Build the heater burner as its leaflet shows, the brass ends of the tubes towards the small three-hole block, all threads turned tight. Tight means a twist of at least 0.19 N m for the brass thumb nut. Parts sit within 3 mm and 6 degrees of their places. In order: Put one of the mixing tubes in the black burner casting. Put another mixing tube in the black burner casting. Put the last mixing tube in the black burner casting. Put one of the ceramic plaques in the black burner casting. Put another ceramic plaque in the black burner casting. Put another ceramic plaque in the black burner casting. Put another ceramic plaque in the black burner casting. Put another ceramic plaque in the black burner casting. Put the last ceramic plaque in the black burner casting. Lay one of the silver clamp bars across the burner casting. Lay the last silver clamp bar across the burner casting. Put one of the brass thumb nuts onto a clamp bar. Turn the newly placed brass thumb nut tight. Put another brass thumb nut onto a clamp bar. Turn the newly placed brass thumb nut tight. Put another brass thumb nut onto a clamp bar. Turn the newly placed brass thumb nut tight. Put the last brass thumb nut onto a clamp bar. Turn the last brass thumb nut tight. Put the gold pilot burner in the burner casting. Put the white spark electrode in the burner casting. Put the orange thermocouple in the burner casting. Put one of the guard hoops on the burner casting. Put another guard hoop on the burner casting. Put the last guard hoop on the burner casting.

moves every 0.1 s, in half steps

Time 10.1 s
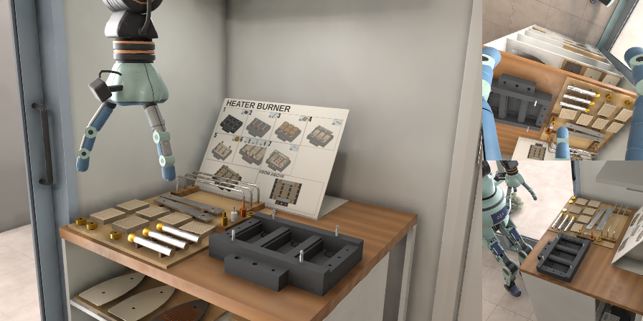C514 R463539417500600500432500574142t500418647i571541647m429541647e401434372

hold
B505499503
B516496511
B531493520
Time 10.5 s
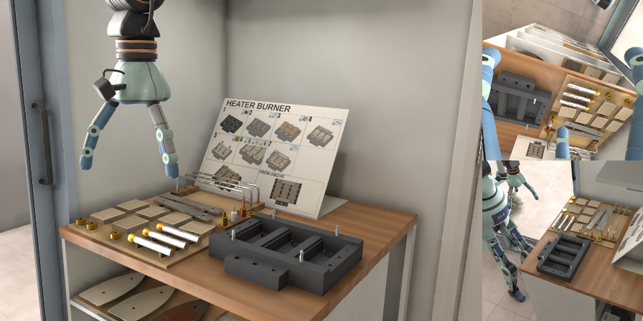C514 R464538420501600500431500572142t500418647i571541647m429541647e403434374

B544491529
B553490534
B556490536
B551490533
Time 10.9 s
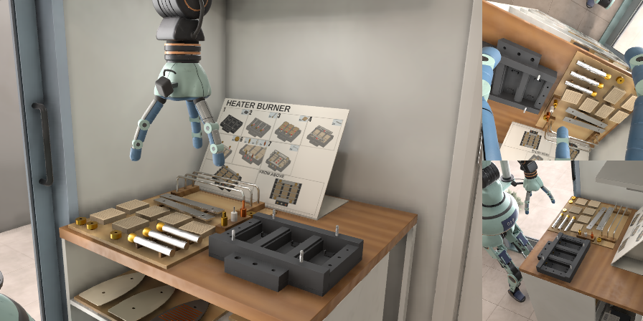C514 R479539440500600500424500565142t500418647i571541647m429541647e420434386

B542491528
B529494520
B513498509
hold
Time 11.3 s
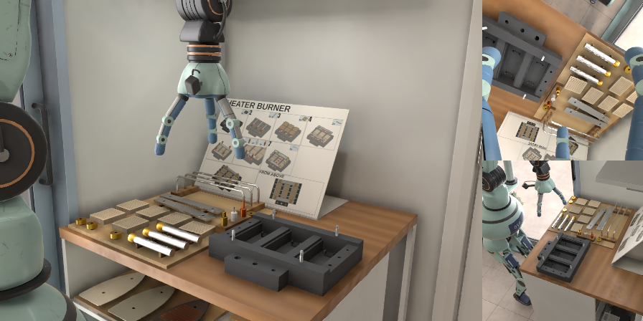C514 R485539450500600499421500561142t500418647i571541647m429541647e431434396

hold
hold
hold
hold
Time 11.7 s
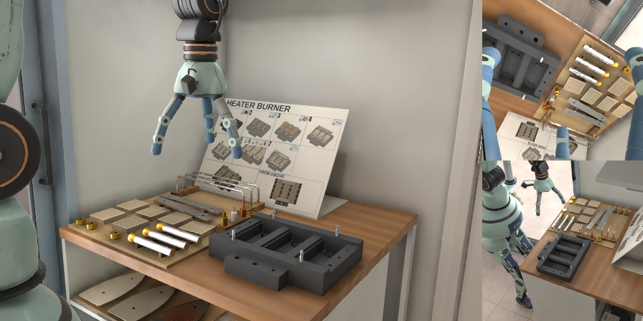C514 R484539449500600500421500561142t500418647i571541647m429541647e430434395

hold
hold
hold
hold
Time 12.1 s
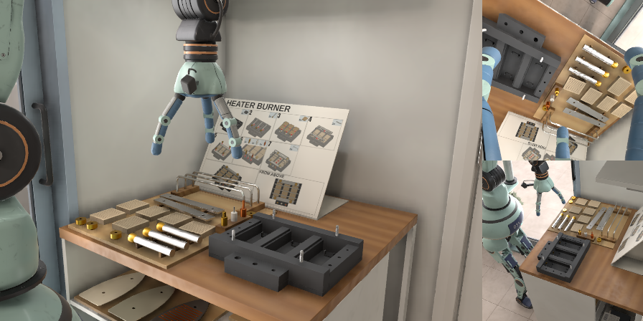C514 R484539449500600500421500561142t500418647i571541647m429541647e430434395

R492490504500514500500
R483486509500530500500
R472514513500548500500
R462550519500566500500t500505500i495497500m505497500
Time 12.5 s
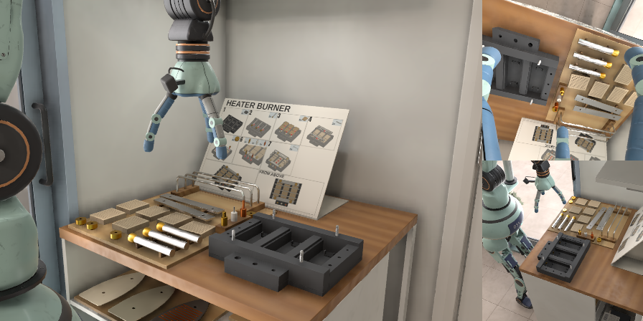C514 R479540452501600500441501580142t500418647i571541647m429541647e429434395

R458572520500574500500t500512500i490494500m510494500
R457578522502574501500i490494500m510494500
R458578521502574501500t500510499i491495499m509495499
R457578519502574501500t500506500i491495500m509495500
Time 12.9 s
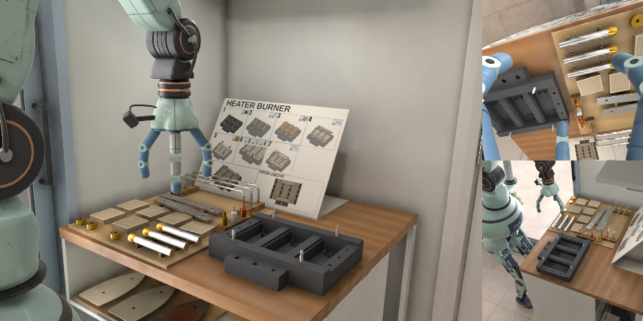C514 R470557456500600499493501600119t500432647i558534647m442534647e434436402

R457578519502574501500t500505500i490495500m510495500
R459578519500574500500t500505500i490494500m510494500
R462578519500572500500t500507500i490494500m510494500
R464578517502564501500t500508500i490494500m510494500
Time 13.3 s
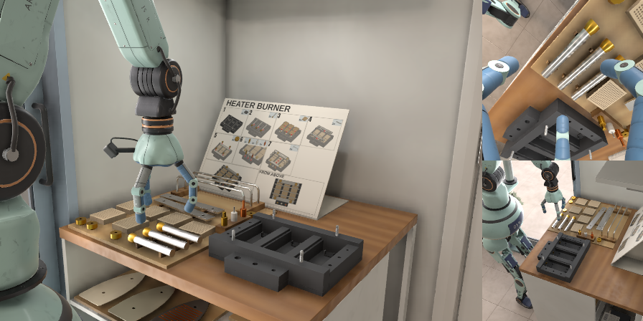C514 R461575461500600499546501589097t500439647i547527647m453527647e439440414

R473568512503546500500t500508500i490494500m510494500
R485554506503526500500t500508500i490494500m510494500
R493530502502512501500t500508500i490494500m510494500
Rt500509500i489494500m511494500
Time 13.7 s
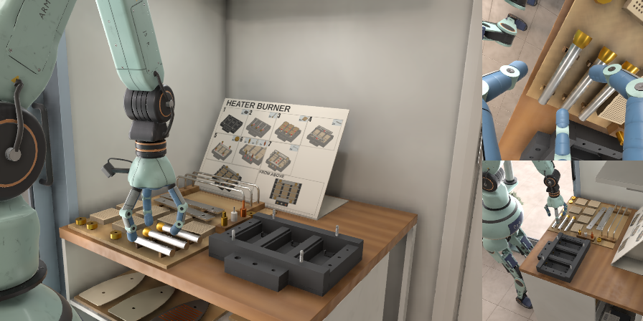C514 R458584462500600500561500579072t500449647i535520647m465520647e442445424

R500500500t500510500i489494500m511494500
Rt500512500i489494500m511494500
Rt500512500i494496500m506496500
Rt500512500i495497500m505497500
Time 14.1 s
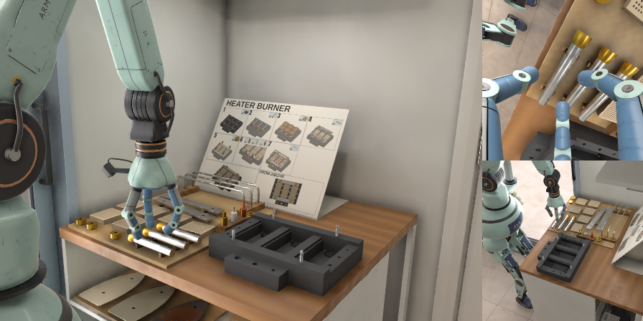C514 R458584462500600500561500580047t500463647i525514647m475514647e442445424

Rt500512500i496498500m504498500
Rt500502500i496498499m504498499
Rt500511496i484491493m516491493
Rt500503499i497498499m503498499
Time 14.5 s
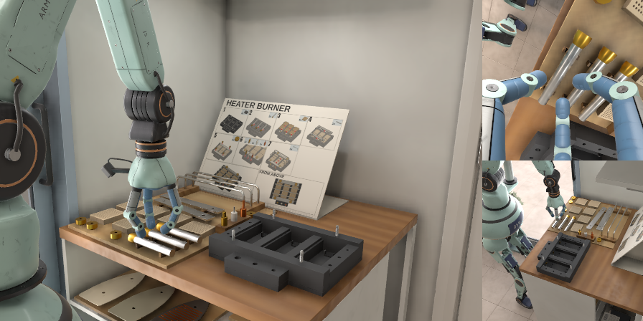C514 R458584462500600500561500580026t500473645i515509644m485509644e442445424

Rt500513496i487493494m513493494
Rt500499502i507504503m493504503
Rt500499502i507504503m493504503
hold
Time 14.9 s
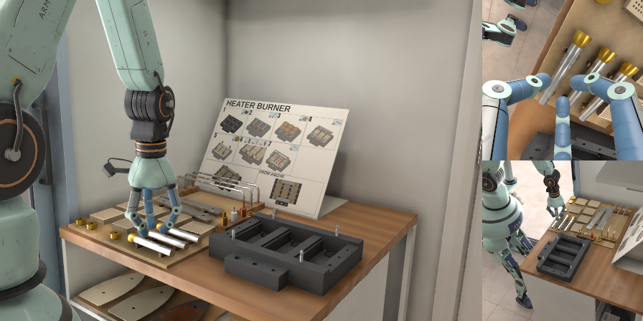C514 R458584462500600500560500580029t500476646i518511646m482511646e442445424

R499508502t500499501
R497522500
R497532500
R499534502
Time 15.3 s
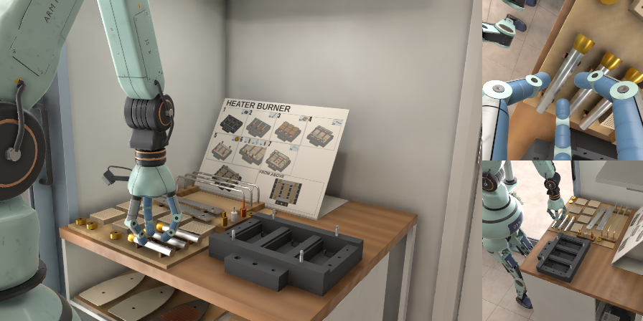C514 R458589462500600500560500580033t500475647i521512647m479512647e444447427

R500528500
R500514500
hold
R500500500
Rt500511500i491494500m509494500
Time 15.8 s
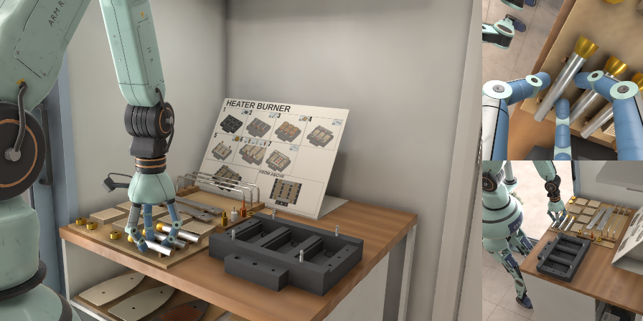C514 R458592462500600500560500580033t500475647i521512647m479512647e445449430

Rt500503499i496498499m504498499
Rt500503500i497498500m503498500
Rt500501499i495497499m505497499
Rt500501500i496497500m504497500
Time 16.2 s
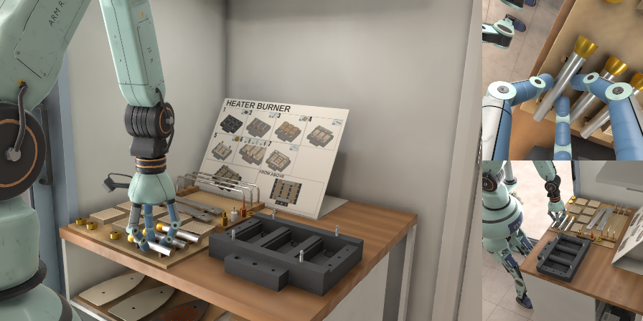C514 R458592462500600500560500580023t500479647i516510647m484510647e445449430

Ri496497500m504497500
Rt500503499i498498499m502498499
Rt500507498i495497497m505497497
Rt500510496i491494494m509494494
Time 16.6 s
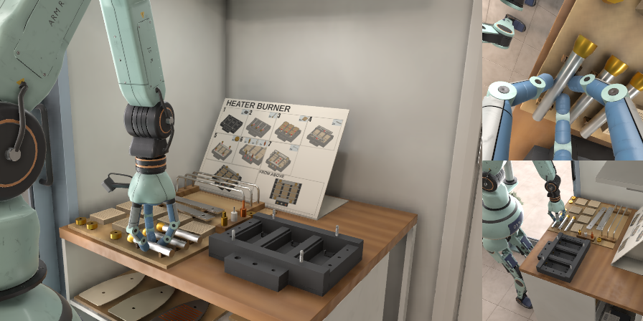C514 R458592462500600500560500580018t500480647i513508646m487508646e445449430

Ri491494494m509494494
Rt500510496i492494495m508494495
hold
Ri496495498m504495498
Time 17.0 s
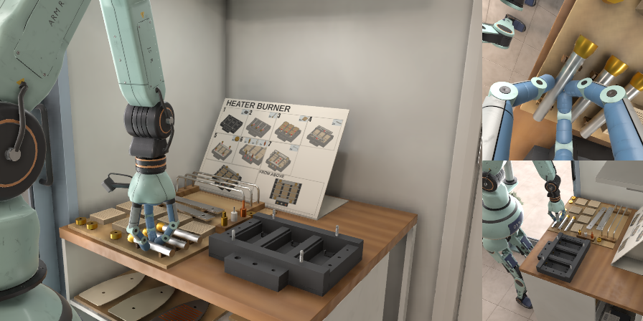C514 R458592462500600500560500580010t500481647i507507643m493507643e445449430

hold
hold
R503476500
R510450497500494500500
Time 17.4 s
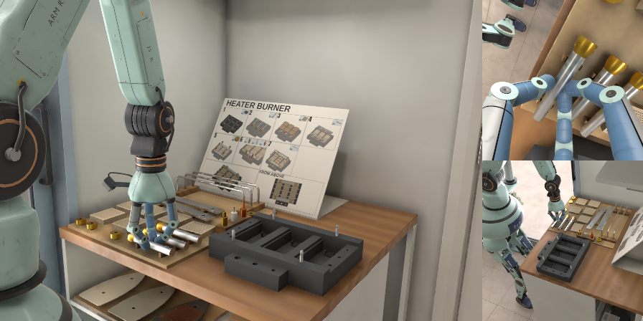C514 R458590462500600500560500580010t500481647i507507644m493507644e444448429

R531436494500482500500
R553438491500472500500
R574454490498460499500
R590472487498450499500
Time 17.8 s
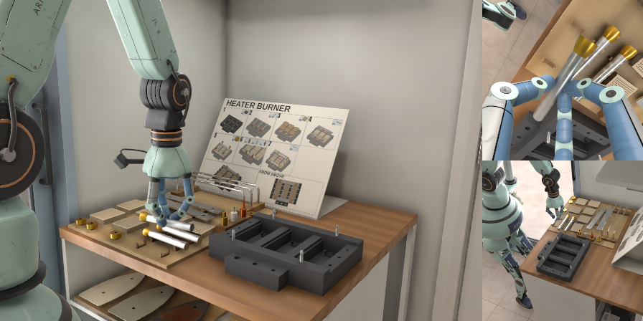C514 R469577460500600500543500590010t500481647i507507644m493507644e444443419

R598486486498446499500
R599494484500446500500
R600496483500444500500
R600496483498444499500
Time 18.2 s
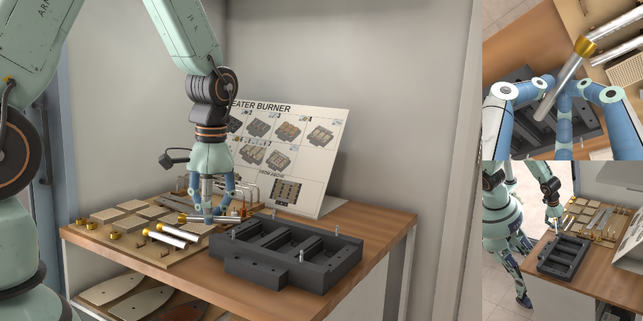C514 R490575457499600500503500600010t500481647i507507644m493507644e452445417

R599496484500444497500
R601496485500444497500
R602496484500444497500
R599496484500446497500
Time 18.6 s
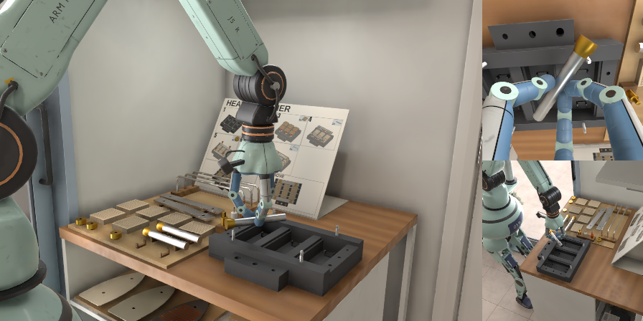C514 R512574453499600500461500592010t500481647i507507644m493507644e462450418

R598498486498446499500
R596502485498446499500
R591514485501450498500
R578528488501456498500
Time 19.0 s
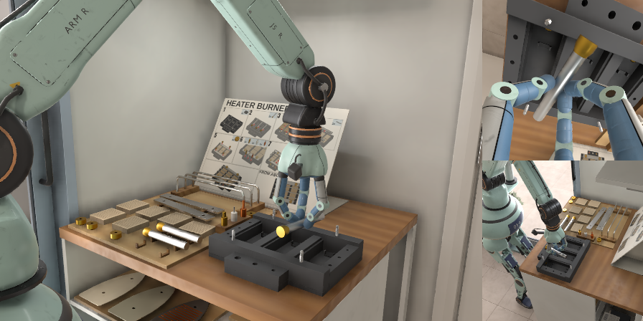C514 R533575450499600500429499570010t500481647i507507644m493507644e474457418

R549540493500472497500
R524542496500486497500
R507526498
R500508500
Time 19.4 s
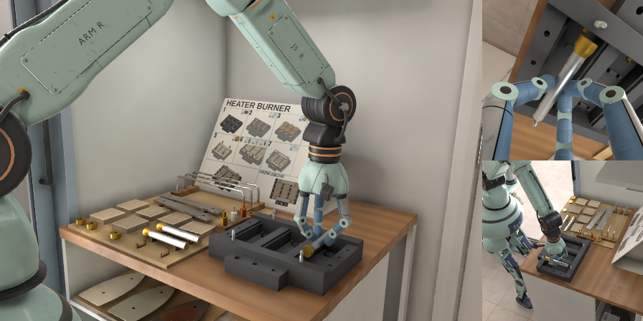C514 R540582448500600500420500560010t500481647i507507644m493507644e480464419

hold
hold
R500516503499500502500
R500530503
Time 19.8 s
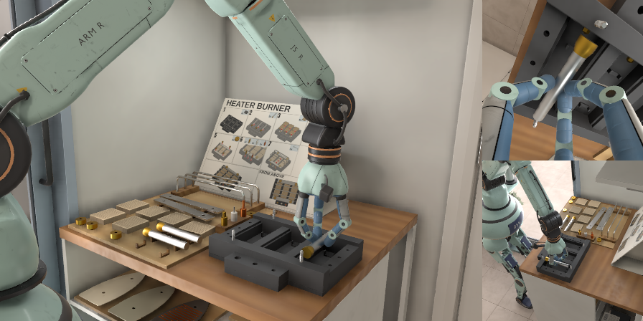C514 R540583449500600500420500560010t500481647i507507644m493507644e481464420

R500536503
R499532502
R498520499t500506497i500497499m500497499
Rt500500499i508501501m492501501
